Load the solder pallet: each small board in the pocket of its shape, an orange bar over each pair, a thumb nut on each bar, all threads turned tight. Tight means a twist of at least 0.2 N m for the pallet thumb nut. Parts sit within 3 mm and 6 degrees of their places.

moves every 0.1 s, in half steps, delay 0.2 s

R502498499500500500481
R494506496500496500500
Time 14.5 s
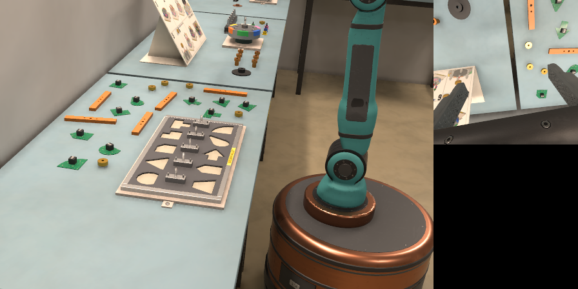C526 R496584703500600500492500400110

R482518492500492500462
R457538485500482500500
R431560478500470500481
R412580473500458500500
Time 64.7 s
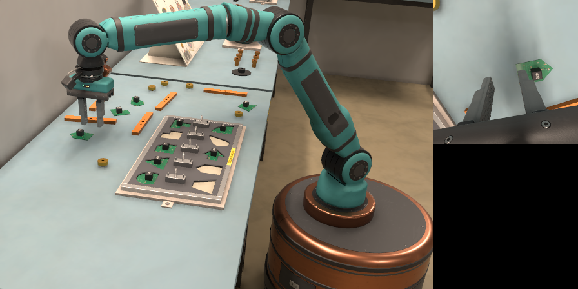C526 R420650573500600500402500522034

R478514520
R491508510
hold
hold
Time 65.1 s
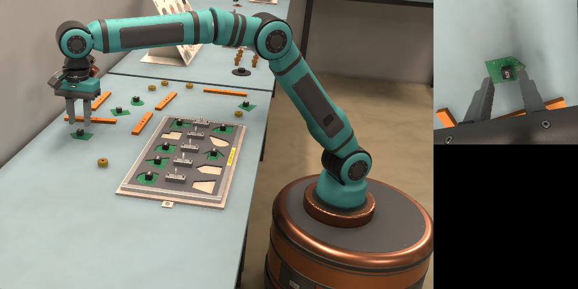C526 R414653578500600500403500522034

hold
R503506501500502500500
R503516503
R503522503
R503522503
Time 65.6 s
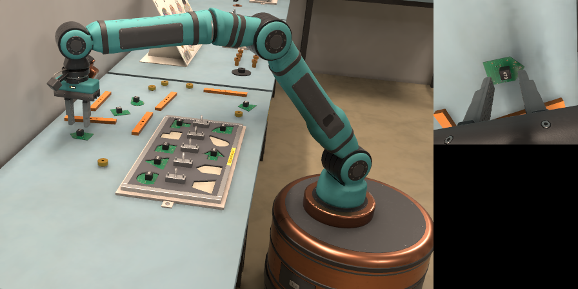C526 R414654578500600500403500523034

R503518501
R503514501
R503510501
hold
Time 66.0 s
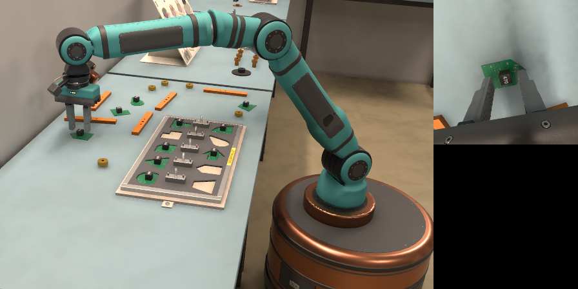C526 R414658579500600500403500523034

hold
hold
R501498502500500500466
hold
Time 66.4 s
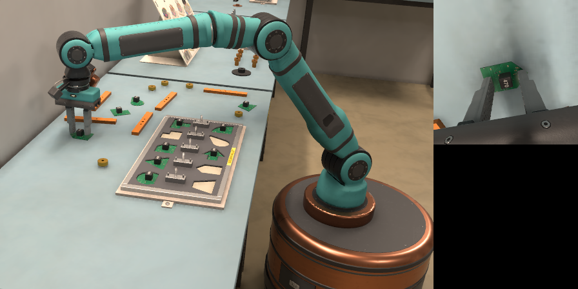C526 R414659578500600500403500523034

hold
R503496501
R504488500
R508470499
R526454490
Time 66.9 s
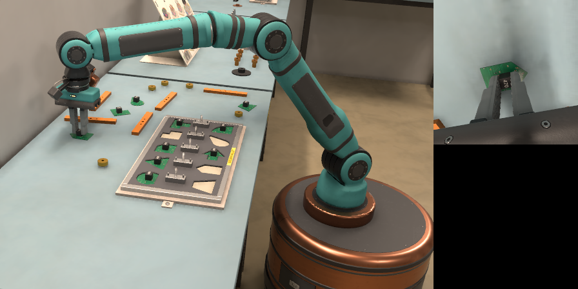C526 R414659578500600500403500523015

R556444473
R587448454
R611458443
R621470436500498500500
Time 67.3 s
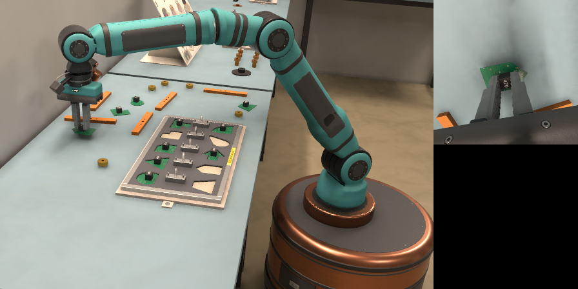C526 R421652575500600500403500523015

R625478435500496500500
R627480434
R628480433
R627480434498498501500
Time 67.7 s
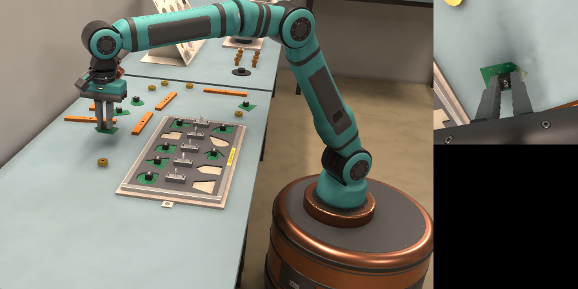C526 R441648564500600501402500522015

R627480434498496501500
R627480434
R627480434499496498500
R627480434
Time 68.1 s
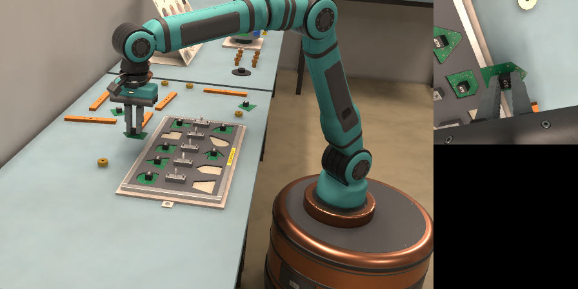C526 R459645554499600500402499521015

R627482434499498498500
R627482434500498500500
R627482434500496500500
R620494439
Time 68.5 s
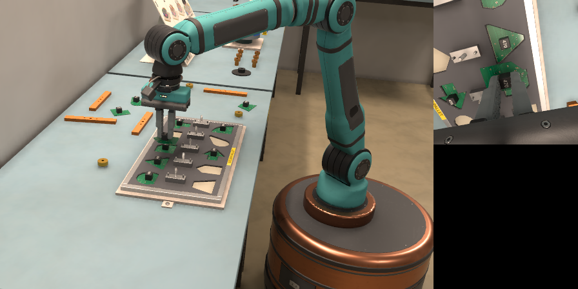C526 R480643543500600500402500519015

R606514447
R578532462499498498500
R545542478
R519534493
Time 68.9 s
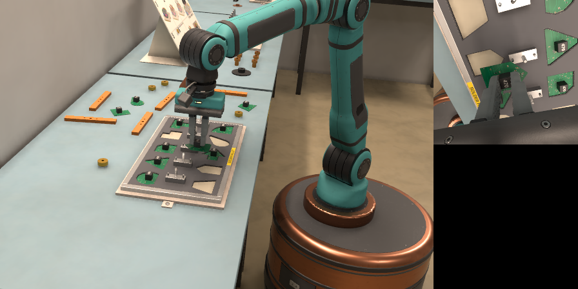C526 R501644533499600501402499518015

hold
R503506501
R503498501
hold
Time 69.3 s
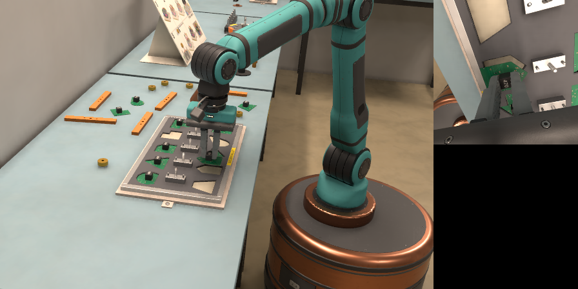C526 R503649532500600500402500517015

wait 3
R501496504
hold
hold
R501504502
R501514502
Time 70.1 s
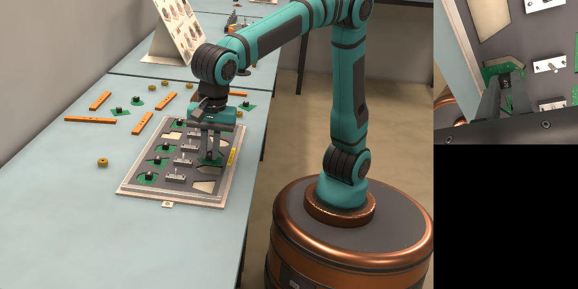C526 R503649532500600500402500517015

R501522502
R503524501
R503520501
R503516501
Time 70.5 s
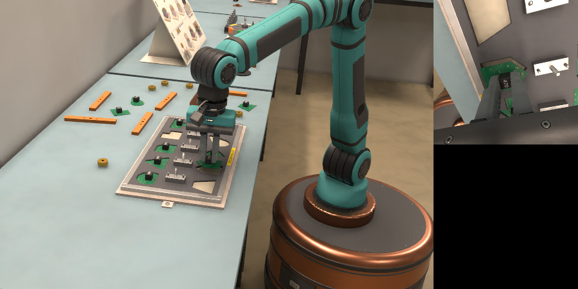C526 R503653532500600500402500517015

R501512502
R501508502
hold
R503502503500500500519
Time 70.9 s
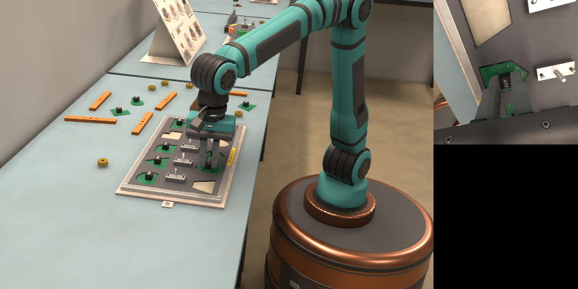C526 R502655532500600500402500517015

hold
hold
hold
R501494502
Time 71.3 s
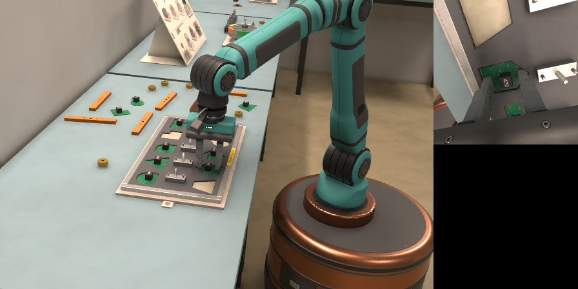C526 R503656532500600500402500517034

R501478502
R498460505498498501500
R486436523498496501500
R467424548500494500500
R446438576500490500500
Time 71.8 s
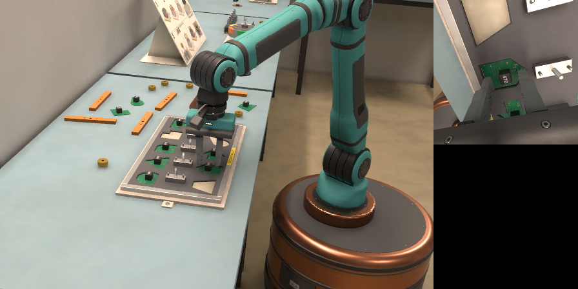C526 R501649533500600500401500516034

R429464597500486500500
R421490609500482500500
R419502615501478502500
R417506615501478502500
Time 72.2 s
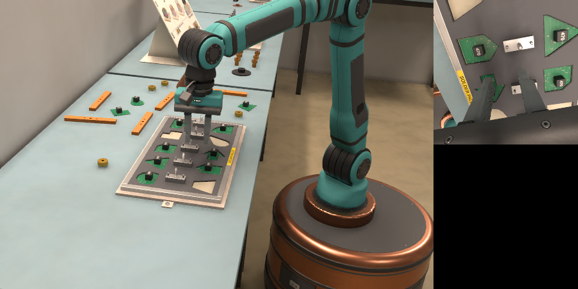C526 R491643546500600500400500509034

R417506615501478502500
R417506615500478500500
R417506615500478500500
R417506615501478502500
